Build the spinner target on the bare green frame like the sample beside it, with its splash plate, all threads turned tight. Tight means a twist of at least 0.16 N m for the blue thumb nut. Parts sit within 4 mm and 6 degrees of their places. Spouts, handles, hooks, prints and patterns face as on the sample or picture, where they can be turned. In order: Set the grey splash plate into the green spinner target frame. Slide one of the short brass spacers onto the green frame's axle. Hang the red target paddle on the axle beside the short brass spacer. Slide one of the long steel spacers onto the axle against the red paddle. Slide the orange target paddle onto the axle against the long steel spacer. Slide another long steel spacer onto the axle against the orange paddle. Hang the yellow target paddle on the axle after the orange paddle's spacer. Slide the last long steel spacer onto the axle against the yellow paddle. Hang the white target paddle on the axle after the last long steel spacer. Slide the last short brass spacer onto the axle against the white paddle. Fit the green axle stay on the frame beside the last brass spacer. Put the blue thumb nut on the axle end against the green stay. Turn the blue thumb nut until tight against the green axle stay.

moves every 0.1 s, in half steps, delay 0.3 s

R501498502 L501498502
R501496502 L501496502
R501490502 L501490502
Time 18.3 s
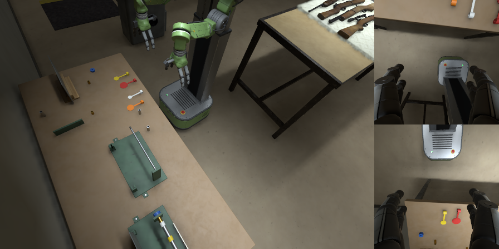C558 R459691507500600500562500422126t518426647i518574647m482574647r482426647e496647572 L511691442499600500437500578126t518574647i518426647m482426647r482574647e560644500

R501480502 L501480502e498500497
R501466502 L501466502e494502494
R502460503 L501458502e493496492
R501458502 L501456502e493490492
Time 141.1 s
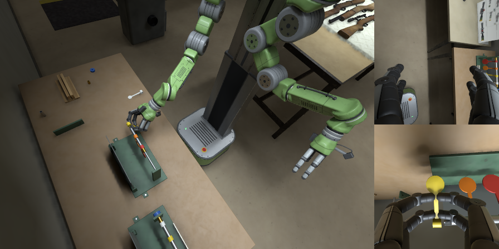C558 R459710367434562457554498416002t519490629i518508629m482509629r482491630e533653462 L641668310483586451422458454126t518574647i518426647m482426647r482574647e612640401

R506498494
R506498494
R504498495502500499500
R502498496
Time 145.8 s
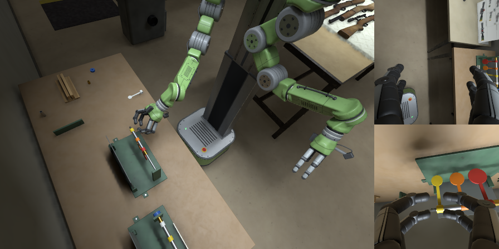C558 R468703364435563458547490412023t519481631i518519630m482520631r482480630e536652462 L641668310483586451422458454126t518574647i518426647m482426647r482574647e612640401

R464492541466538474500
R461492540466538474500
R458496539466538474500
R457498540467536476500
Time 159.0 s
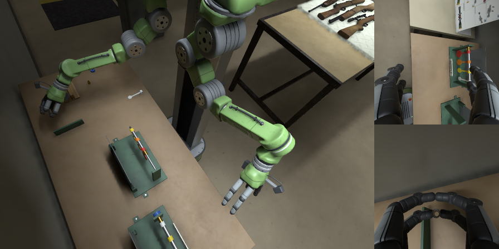C558 R356708378450562440450537579000t519492630i518505630m482512630r482487630e456652447 L569668280483586451422458454126t518574647i518426647m482426647r482574647e540640371

hold
B494499500
B482498500
B468497500
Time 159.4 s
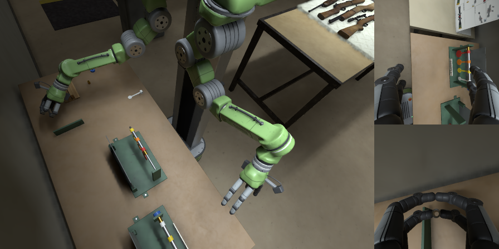C558 R356708378450562440451537579000t519492630i518505630m482512630r482487630e456652447 L569668280483586451422458454126t518574647i518426647m482426647r482574647e540640371

B457495500
B447494500
B439493500
B435493500
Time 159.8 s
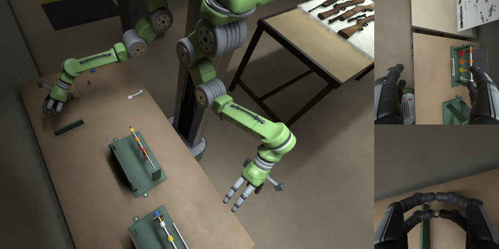C558 R361709383450563440451537579000t519492630i518505630m482512630r482487630e465652456 L574668285484586452421459454126t518574647i518426647m482426647r482574647e548640379

B435493500
B437493499
B441493499
B448494500
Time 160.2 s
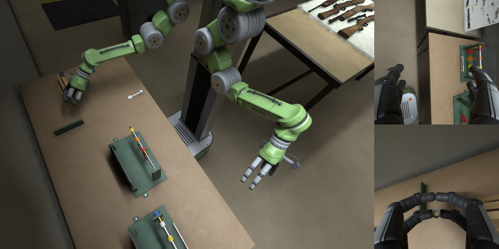C558 R381708403450562439451537579000t519492630i518505630m482512630r482487630e482652474 L594667305483586451422458454126t518574647i518426647m482426647r482574647e566640397

B458495500
B470497500
B482498500
hold
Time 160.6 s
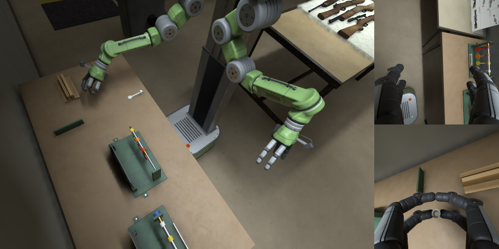C558 R397708419450562440451537579000t519492630i518505630m482512630r482487630e498652489 L610667321483586451422458454126t518574647i518426647m482426647r482574647e582640413

hold
hold
hold
hold
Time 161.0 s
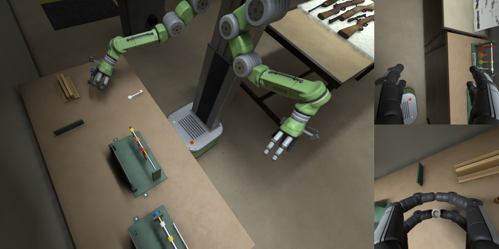C558 R402708424450562439451537579000t519492630i518505630m482512630r482487630e501652492 L615667326483585451422458454126t518574647i518426647m482426647r482574647e585640416

hold
hold
hold
hold
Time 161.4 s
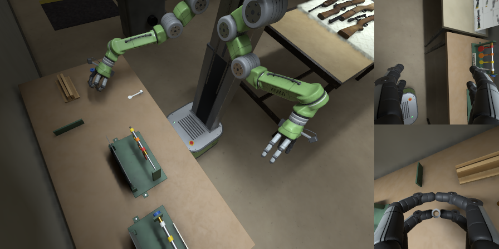C558 R401708423450562440451537579000t519492630i518505630m482512630r482487630e501652492 L614668325483586451422459454126t518574647i518426647m482426647r482574647e585640416

hold
hold
hold
hold
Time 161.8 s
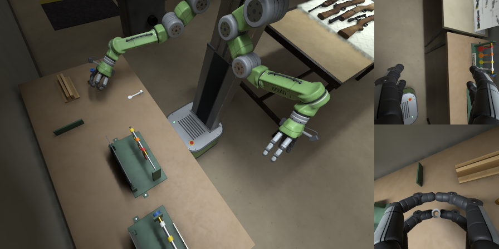C558 R401708423450562440451537579000t519492630i518505630m482512630r482487630e501652492 L614668325483586451422458454126t518574647i518426647m482426647r482574647e585640416

R509496495495500499500
R517496482488500496500
R535496465478500490500
R549492449468502486500
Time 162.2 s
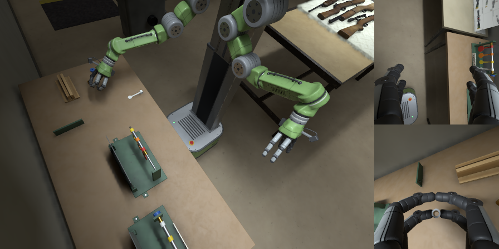C558 R401708423450562440451537579000t519492630i518505630m482512630r482487630e501652492 L614668325483586451422458454126t518574647i518426647m482426647r482574647e585640416

R564490436460500480500
R572488426455498476500
R577488423454498474500
R576488421454496474500
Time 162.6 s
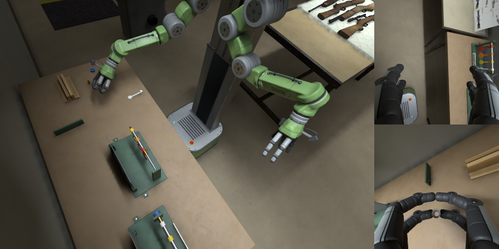C558 R409707414454554430455554571000t519492630i518505630m482512630r482487630e505654493 L614668325483586451422458454126t518574647i518426647m482426647r482574647e585640416

R574488418456494473500t500501499
R573490416456492470500
R570490415458490469500
R569492416458488469500i500498499
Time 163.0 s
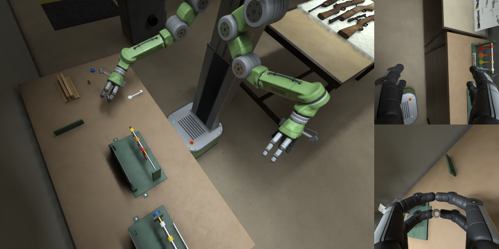C558 R424705398463537415466580549000t519492630i518505630m482512630r482487630e507657492 L614668325483586451422458454126t518574647i518426647m482426647r482574647e585640416

R566492416461486470500
R564494420464486471500
R553494433469486476500
R540496450477490481500
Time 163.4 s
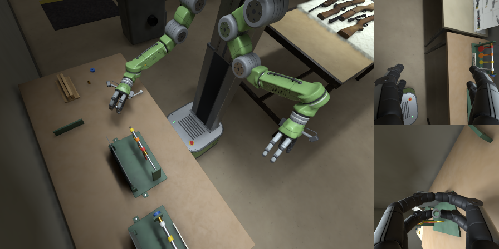C558 R439702380475517405483596522000t519492630i518505630m482512630r482487630e505660487 L614668325483586451422458454126t518574647i518426647m482426647r482574647e585640416

R523496472486494488500
R512498488494496494500
R505498497
R502496499499498498500
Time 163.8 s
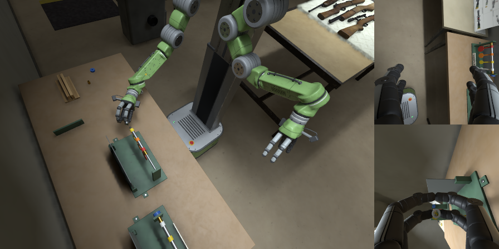C558 R449701366484502401498600502000t519492630i518505630m482512630r482487630e500660479 L614668325483586451422458454126t518574647i518426647m482426647r482574647e585640416

hold
hold
R501500502
hold
